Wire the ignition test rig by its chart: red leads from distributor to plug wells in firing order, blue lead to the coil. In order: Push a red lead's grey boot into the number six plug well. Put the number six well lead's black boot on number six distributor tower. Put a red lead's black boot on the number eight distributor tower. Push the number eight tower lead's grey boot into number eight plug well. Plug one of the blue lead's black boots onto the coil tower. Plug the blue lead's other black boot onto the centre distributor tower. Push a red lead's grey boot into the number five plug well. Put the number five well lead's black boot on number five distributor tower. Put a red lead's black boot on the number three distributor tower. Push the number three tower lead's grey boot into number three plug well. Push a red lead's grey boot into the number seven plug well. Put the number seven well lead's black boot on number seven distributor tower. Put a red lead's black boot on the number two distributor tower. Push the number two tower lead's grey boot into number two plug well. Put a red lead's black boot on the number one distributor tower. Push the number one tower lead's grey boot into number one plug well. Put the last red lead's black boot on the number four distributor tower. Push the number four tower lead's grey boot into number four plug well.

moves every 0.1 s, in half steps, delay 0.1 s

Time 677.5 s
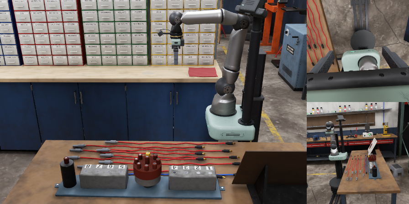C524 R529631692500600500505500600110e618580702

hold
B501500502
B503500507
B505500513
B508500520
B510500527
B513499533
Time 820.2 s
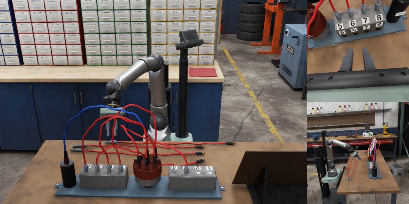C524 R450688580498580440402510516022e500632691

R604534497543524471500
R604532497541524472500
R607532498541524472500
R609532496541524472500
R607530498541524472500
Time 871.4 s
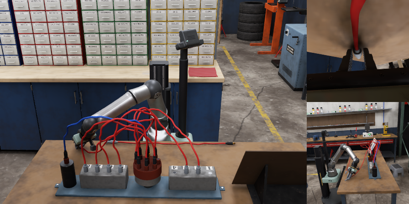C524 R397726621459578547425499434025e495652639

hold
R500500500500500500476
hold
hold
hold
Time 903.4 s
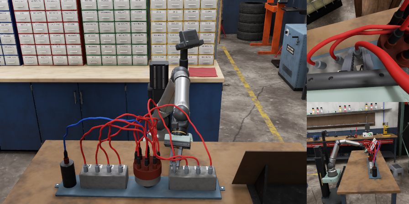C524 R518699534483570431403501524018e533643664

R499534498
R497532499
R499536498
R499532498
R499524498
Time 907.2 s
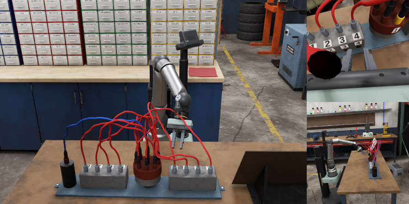C524 R523694563483570431403500524025e504633687

R523478598498508501540e399516522
R530468598497514502540e441512520
R539464590497518502540e477504516
R539462575497520502540e505498511
R535468556498518501534e519496507
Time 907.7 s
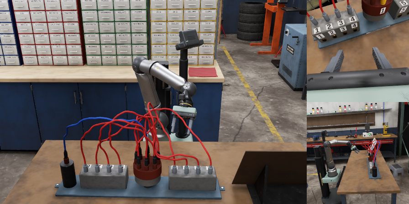C524 R529687588476568431406500533066e480636692

R526478538499514503500e518496502
R515488522e514496500
R507494510
R501498502500502500500
hold
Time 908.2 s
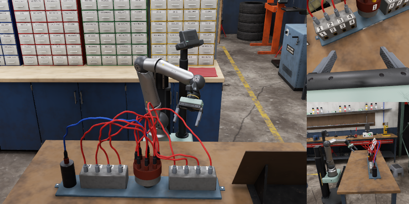C524 R535682597468567433409500542100e482635693

hold
hold
hold
hold
hold
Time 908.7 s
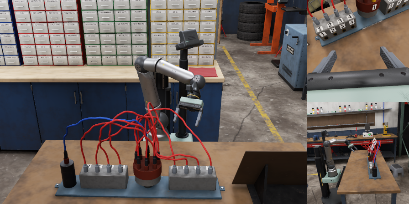C524 R535682597468567433410500543100e483635693

hold
hold
hold
hold
hold
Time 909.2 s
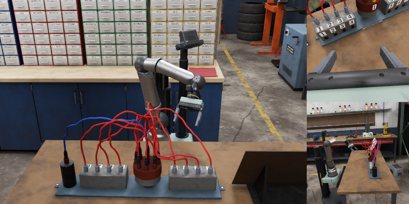C524 R535682597468567433410500543100e483635693

done
